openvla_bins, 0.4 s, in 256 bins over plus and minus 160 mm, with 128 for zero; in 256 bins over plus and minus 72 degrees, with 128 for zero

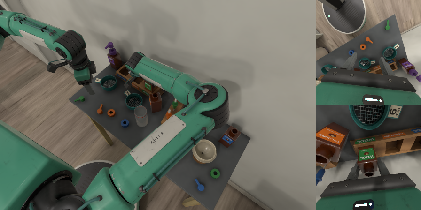R -35 -122 925, 23 21 95, -80 -52 31, 52. L -280 -86 761, 0 51 86, -24 -84 49, 70. Base. Camera 1617, 0 -51 -86

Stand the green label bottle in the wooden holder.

128 128 128 128 128 128 172 128 128 128 128 128 128 162 128 128 128
